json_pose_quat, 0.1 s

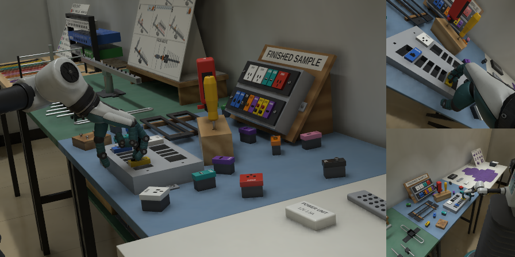R 324 -369 64, 2 -1 -100, 94 -35 3, 53, tips 15 11 125, 24 80 125, 5 80 124, -10 40 66, -22 40 59. Base. Camera -454 -1461 455, 65 72 -25, 72 -69 -10
{"arm": {"position": [0.324, -0.369, 0.064], "rotation": [0.010, 0.822, 0.569, 0.008], "gripper": 0.053, "thumb": [0.015, 0.011, 0.125], "index": [0.024, 0.080, 0.125], "middle": [0.005, 0.080, 0.124], "ring": [-0.010, 0.040, 0.066], "little": [-0.022, 0.040, 0.059]}, "base": [0.000, 0.000, 0.000]}

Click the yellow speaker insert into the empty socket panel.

{"arm": {"position": [0.321, -0.370, 0.053], "rotation": [0.000, 0.822, 0.569, 0.001], "gripper": 0.056, "index": [0.024, 0.083, 0.125], "middle": [0.007, 0.083, 0.125], "little": [-0.021, 0.040, 0.059]}}
